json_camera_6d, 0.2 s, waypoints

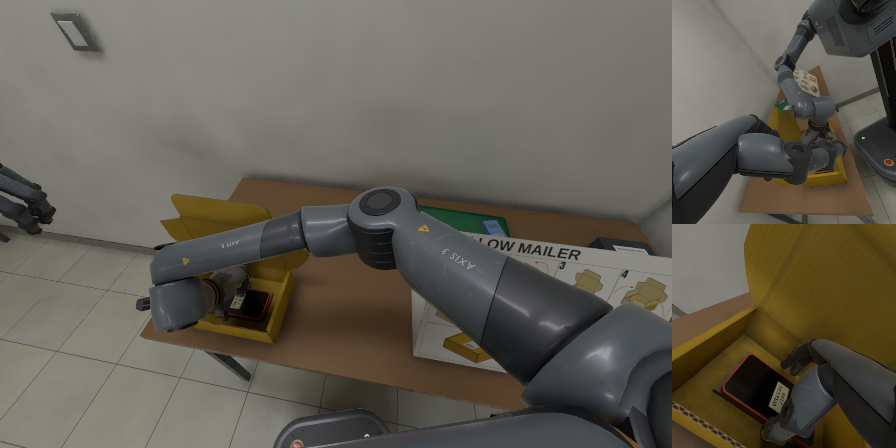R -249 177 624, -1 66 75, 18 -74 65, 79, tips 17 -1 124, 28 95 125, 6 95 124, -13 40 64. L -474 2 385, 16 63 76, -96 29 -4, 33, tips 89 -17 100, 25 -63 125, 6 -71 126, -13 -51 118. Base. Head -7 49. Camera 1377, 0 -66 -75
{"right": {"position": [-0.249, 0.177, 0.624], "rotation": [-0.984, -0.138, 0.112, 0.178, -0.738, 0.651], "gripper": 0.079, "thumb": [0.017, -0.001, 0.124], "index": [0.028, 0.095, 0.125], "middle": [0.006, 0.095, 0.124], "ring": [-0.013, 0.040, 0.064]}, "left": {"position": [-0.474, 0.002, 0.385], "rotation": [0.245, 0.719, -0.650, -0.956, 0.291, -0.039], "gripper": 0.033, "thumb": [0.089, -0.017, 0.100], "index": [0.025, -0.063, 0.125], "middle": [0.006, -0.071, 0.126], "ring": [-0.013, -0.051, 0.118]}, "base": [0.000, 0.000, 0.000], "head": [-0.120, 0.849]}

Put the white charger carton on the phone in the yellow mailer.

{"right": {"position": [-0.247, 0.148, 0.590], "rotation": [-0.984, -0.137, 0.114, 0.178, -0.737, 0.652], "gripper": 0.079, "thumb": [0.016, -0.001, 0.124], "index": [0.028, 0.094, 0.125], "middle": [0.006, 0.095, 0.124], "ring": [-0.013, 0.040, 0.066]}, "left": {"position": [-0.473, 0.002, 0.384], "rotation": [0.245, 0.719, -0.650, -0.956, 0.291, -0.039], "gripper": 0.033, "thumb": [0.089, -0.017, 0.100], "index": [0.025, -0.064, 0.125], "middle": [0.006, -0.071, 0.125], "ring": [-0.013, -0.051, 0.118]}, "base": [0.000, 0.000, 0.000], "head": [-0.120, 0.849]}
